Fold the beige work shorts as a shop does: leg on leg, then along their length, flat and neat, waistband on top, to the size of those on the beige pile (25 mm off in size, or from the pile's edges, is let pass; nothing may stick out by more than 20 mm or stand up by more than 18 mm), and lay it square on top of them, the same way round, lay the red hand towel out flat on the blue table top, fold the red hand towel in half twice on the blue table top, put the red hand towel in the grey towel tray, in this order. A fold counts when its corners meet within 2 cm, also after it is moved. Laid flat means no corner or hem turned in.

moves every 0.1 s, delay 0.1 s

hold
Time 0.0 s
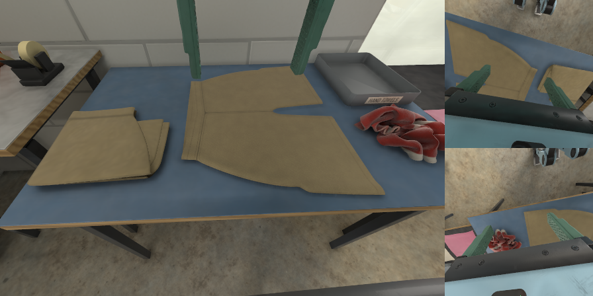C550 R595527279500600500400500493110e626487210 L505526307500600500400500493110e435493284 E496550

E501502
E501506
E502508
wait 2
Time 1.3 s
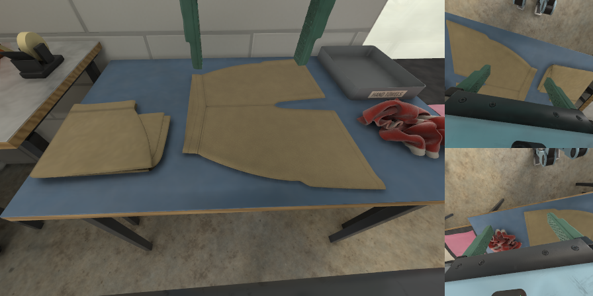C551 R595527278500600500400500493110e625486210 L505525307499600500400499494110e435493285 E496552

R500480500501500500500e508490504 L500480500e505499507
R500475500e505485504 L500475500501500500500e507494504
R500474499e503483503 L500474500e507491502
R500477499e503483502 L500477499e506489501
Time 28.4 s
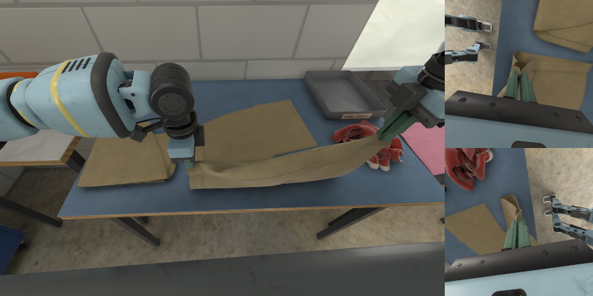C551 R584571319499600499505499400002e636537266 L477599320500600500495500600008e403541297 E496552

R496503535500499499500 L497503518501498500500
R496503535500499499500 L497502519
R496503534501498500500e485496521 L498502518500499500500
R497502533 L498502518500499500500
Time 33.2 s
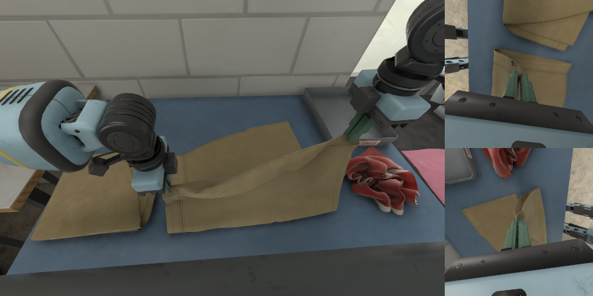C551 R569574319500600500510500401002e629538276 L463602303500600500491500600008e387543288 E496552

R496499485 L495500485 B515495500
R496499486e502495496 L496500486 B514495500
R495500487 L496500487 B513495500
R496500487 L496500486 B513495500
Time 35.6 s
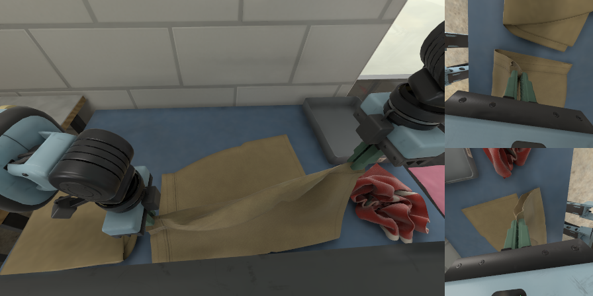C551 R564574302500600500510500401002e632537272 L458602285499600500491500600008e381544284 E496552

hold
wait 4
R499502506 L499501503
R499505513 L499501506
R498507517 L499502509
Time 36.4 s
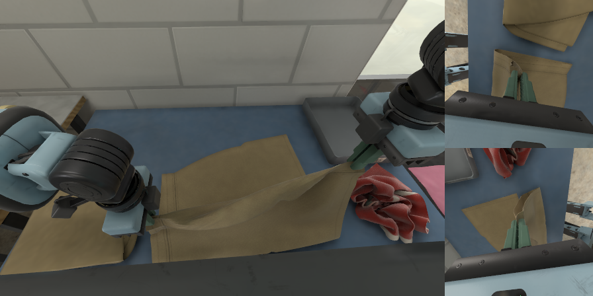C551 R564575304500600500510500401002e632538274 L457602286499600500491500600008e381544284 E496552

R498508519 L499503510
R498509521 L498504511
R497511523 L498504511
R497512524 L498505512
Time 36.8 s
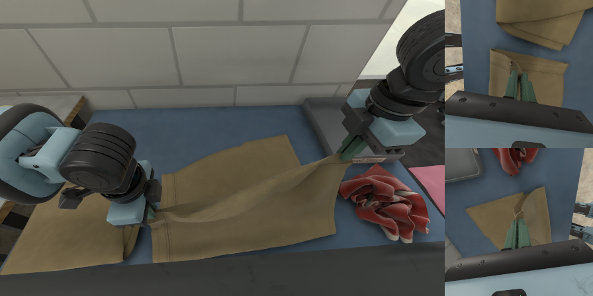C551 R563578311500600500510500401002e630539277 L457603290499600500491500600008e381545283 E496552

R497514525 L498506513
R498516526 L498506514
R497517526 L498507514
R497518526 L498508514
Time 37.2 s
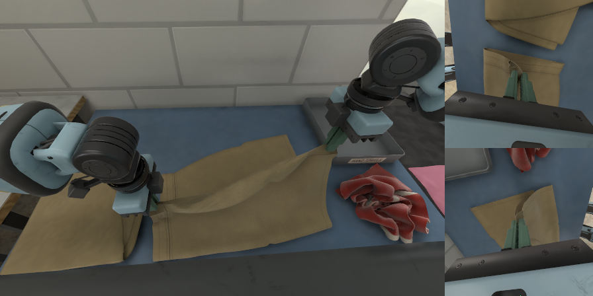C551 R562584322500600500510500401002e626542282 L456606295499600500491500600008e381546283 E496552

R497519527e489504512 L497509514
R497521526 L498509513
R497521526 L498510513
R498524526 L498512514
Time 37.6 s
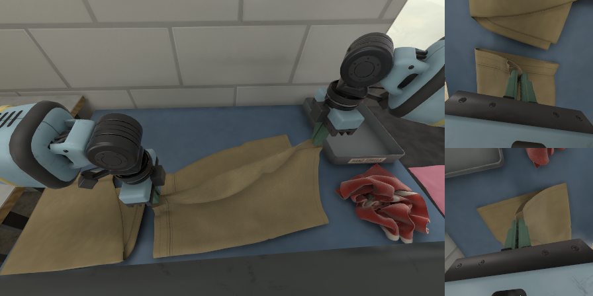C551 R560593334500600500510500401002e620545288 L455610302499600499491500600008e381548283 E496552

R498526525 L498513514
R498528524 L498514513
R498528523 L498514512
R498526520 L498513511e503503502
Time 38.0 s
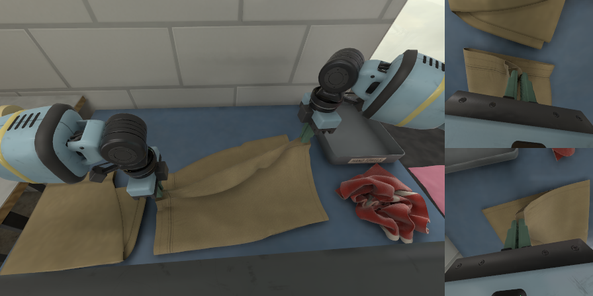C551 R559604345499600500510500401002e614550293 L454616308499600499491500600008e382551284 E496552

R498525518 L499512510e503502502
R498523516501499499500 L499511509501499500500
R498523514 L499511508
R498521511500498500500 L499510507500498499500
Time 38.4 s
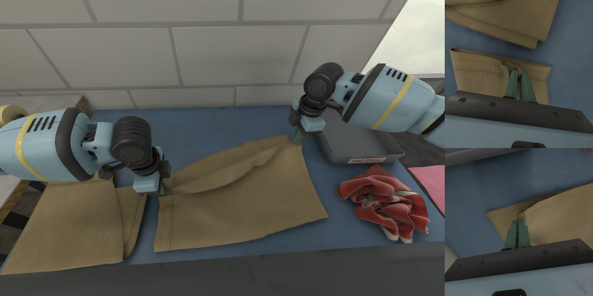C551 R558615353500600500511500401002e608555296 L454621312499600500490500600008e384553285 E496552

R499519510 L499509506500498499500
R499517509500499500500 L499508505
R499515507 L500507504500499500500
R499514506501499500500 L500506504500498500500
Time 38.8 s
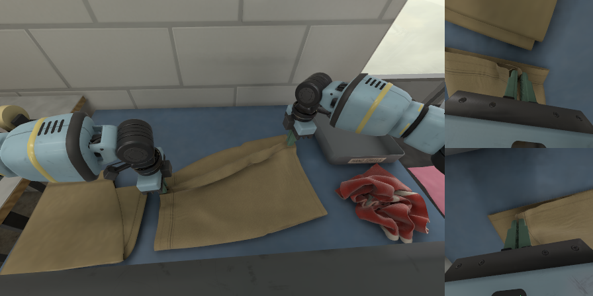C551 R558622357500600500512500401002e605558298 L453625314500600500488500599008e384554285 E496552

R499511505 L500505503
R500506503500499500500 L500503502
hold
hold
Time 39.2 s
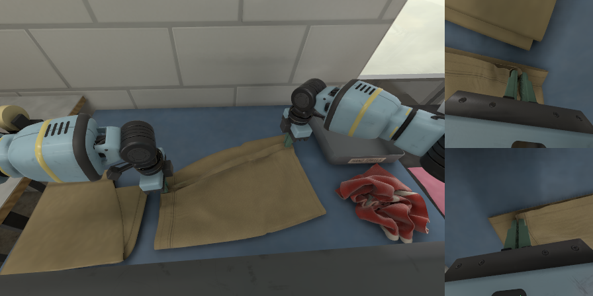C551 R557627359500600500513500401002e603560298 L453627315500600500486500599008e385556285 E496552

hold
R500500500500500500510 L500500500500500500507
R500501502500500500505 L499500501
R499501504500500500504e497497503 L499500503500500500510
